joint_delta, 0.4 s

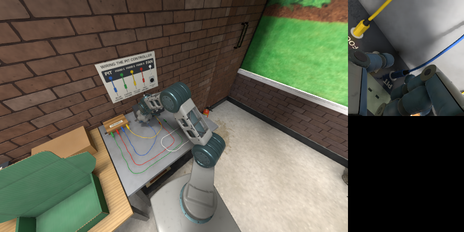R joints 40 -67 37 97 7 19 -92, 680 111 58, 45 11 -89, -42 90 -10, 31, tips 0 -39 158, -16 0 125, 0 10 157, 23 0 96. Torso joints 564. Base. Camera 15 132 738, 64 -27 -72, -39 -92 0

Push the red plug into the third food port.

R506433414595621523513499t500501500i497500496m500499500r501500503 B500500500
